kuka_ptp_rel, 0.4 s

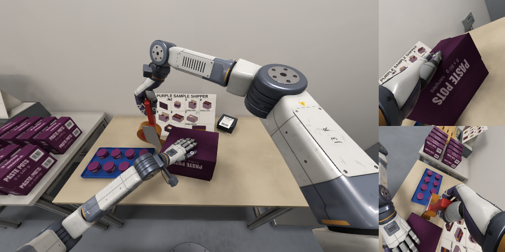R joints 103 -3 -91 57 117 -70 -18, 552 158 380, -14 -11 -98, 19 97 -14, 17, tips 14 34 124, 23 64 125, 5 67 124, -12 63 121, -28 65 110. L joints 17 31 -43 123 22 -54 17, 474 26 143, 27 -23 -93, -71 60 -36, 30, tips 56 -104 74, 27 -143 97, 4 -154 102, -18 -145 97, -40 -123 85. Torso joints 751. Base. Head 0 43. Camera 131 -1 688, 73 0 -68, 0 -100 0

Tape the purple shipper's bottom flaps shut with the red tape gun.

R: PTP_REL {A1 1.17, A2 -3.54, A3 -1.48, A4 -5.22, A5 0.49, A6 -4.80, A7 -0.92}
R: GRIP(2.7)
R: SET_thumb({thumb_x 1.5, thumb_y 2.3, thumb_z -2.0})
R: SET_middle({middle_x 0.9, middle_y 0.3, middle_z -0.6})
L: PTP_REL {A1 0.10, A2 -0.26, A3 -0.10, A4 -0.02, A5 -0.21, A6 -0.28, A7 0.04}
L: GRIP(14.7)
L: SET_index({index_x 0.2, index_y -1.3, index_z -0.2})
L: SET_middle({middle_x -1.0, middle_y 0.3, middle_z 0.2})
